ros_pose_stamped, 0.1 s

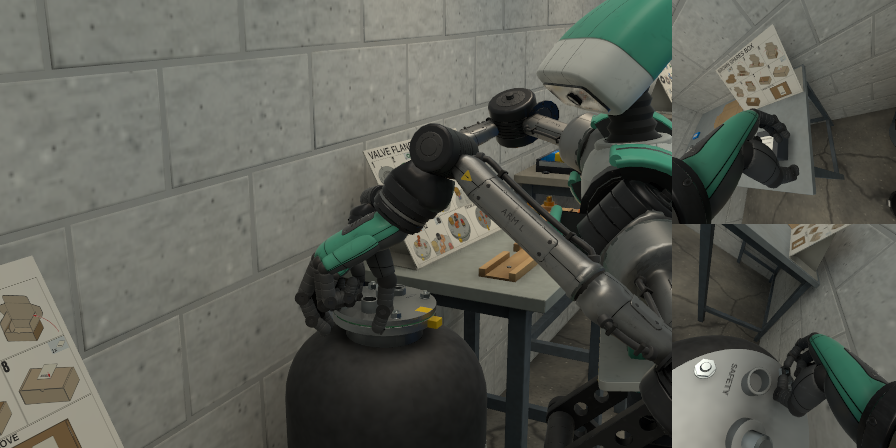R 532 -138 26, 0 0 -100, 51 86 0, 4, tips 18 35 106, 18 63 107, 6 44 65, -9 40 59, -21 40 53. L 339 399 231, 0 -1 -100, -99 -17 1, 44, tips 15 -17 125, 24 -76 125, 6 -77 125, -10 -40 66, -22 -39 60. Base. Camera 78 1192 567, 32 -91 -26, -95 -32 -3
right_pose: {position: {x: 0.5316, y: -0.1383, z: 0.0257}, orientation: {x: 0.265, y: 0.964, z: -0.001, w: 0.001}}
right_gripper: {position: 0.0036}
right_thumb: {thumb_x: 0.0179, thumb_y: 0.0349, thumb_z: 0.1057}
right_index: {index_x: 0.0178, index_y: 0.0631, index_z: 0.1072}
right_middle: {middle_x: 0.0065, middle_y: 0.0437, middle_z: 0.0653}
right_ring: {ring_x: -0.0094, ring_y: 0.0400, ring_z: 0.0586}
right_little: {little_x: -0.0211, little_y: 0.0402, little_z: 0.0530}
left_pose: {position: {x: 0.3392, y: 0.3991, z: 0.2313}, orientation: {x: 0.765, y: -0.644, z: 0.001, w: 0.004}}
left_gripper: {position: 0.0442}
left_thumb: {thumb_x: 0.0151, thumb_y: -0.0172, thumb_z: 0.1245}
left_index: {index_x: 0.0238, index_y: -0.0761, index_z: 0.1254}
left_middle: {middle_x: 0.0064, middle_y: -0.0767, middle_z: 0.1254}
left_ring: {ring_x: -0.0096, ring_y: -0.0404, ring_z: 0.0664}
left_little: {little_x: -0.0217, little_y: -0.0395, little_z: 0.0596}
base: {forward: 0.0000, left: 0.0000, turn_left: 0.000}

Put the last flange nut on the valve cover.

right_pose: {position: {x: 0.5317, y: -0.1383, z: 0.0410}, orientation: {x: 0.265, y: 0.964, z: -0.001, w: 0.001}}
right_gripper: {position: 0.0000}
right_thumb: {thumb_x: 0.0181, thumb_y: 0.0394, thumb_z: 0.1038}
right_index: {index_x: 0.0182, index_y: 0.0587, index_z: 0.1053}
right_middle: {middle_x: 0.0065, middle_y: 0.0442, middle_z: 0.0632}
right_ring: {ring_x: -0.0099, ring_y: 0.0405, ring_z: 0.0574}
right_little: {little_x: -0.0209, little_y: 0.0405, little_z: 0.0523}
left_pose: {position: {x: 0.3390, y: 0.3992, z: 0.2314}, orientation: {x: 0.765, y: -0.644, z: 0.001, w: 0.004}}
left_gripper: {position: 0.0441}
left_thumb: {thumb_x: 0.0151, thumb_y: -0.0173, thumb_z: 0.1245}
left_ring: {ring_x: -0.0096, ring_y: -0.0404, ring_z: 0.0665}
left_little: {little_x: -0.0213, little_y: -0.0395, little_z: 0.0589}
